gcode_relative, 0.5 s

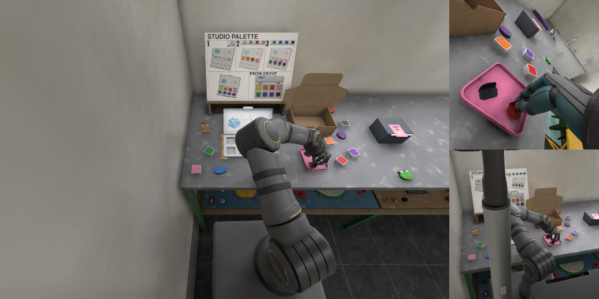R 448 -263 27, 0 0 -100, -2 -100 0, 0, tips 12 33 104, 18 44 106, 3 45 105. Base. Head -1 54. Camera 13 157 732, 59 -2 -81, -2 -100 0

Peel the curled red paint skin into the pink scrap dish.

G91 G1 X0.0 Y0.0 Z0.0 A0.0 B0.0 C0.0 S10.0
M100 (thumb) -0.3 -6.5 0.0
M100 (index) 0.2 6.8 0.0
M100 (middle) -0.1 6.3 0.0
